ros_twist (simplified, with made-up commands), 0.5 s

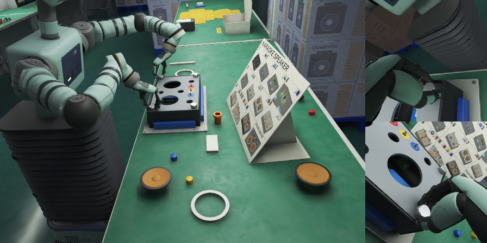R 455 -131 96, 0 0 -100, 100 -1 0, 16, tips 8 24 104, 19 51 105, 4 55 106. L 458 147 96, -1 -1 -100, 75 67 -1, 15, tips 18 -27 104, 18 -54 105, 3 -54 105. Base. Camera 671 -1043 612, -10 83 -54, 99 5 -9

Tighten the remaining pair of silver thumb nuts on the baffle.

right_twist: {linear: {x: 0.001, y: 0.000, z: 0.002}, angular: {x: 0.00, y: -0.02, z: -0.63}}
right_gripper: {position: 0.000}
right_thumb: {thumb_x: 0.000, thumb_y: 0.001, thumb_z: 0.000}
right_index: {index_x: 0.000, index_y: 0.000, index_z: 0.000}
right_middle: {middle_x: 0.000, middle_y: -0.006, middle_z: -0.003}
left_twist: {linear: {x: 0.000, y: 0.001, z: 0.000}, angular: {x: 0.00, y: -0.01, z: -0.01}}
left_gripper: {position: 0.000}
left_thumb: {thumb_x: -0.002, thumb_y: 0.000, thumb_z: -0.001}
left_index: {index_x: 0.001, index_y: 0.002, index_z: -0.001}
left_middle: {middle_x: 0.000, middle_y: 0.000, middle_z: 0.000}
cmd_vel: {linear: {x: 0.000, y: 0.000}, angular: {z: 0.000}}
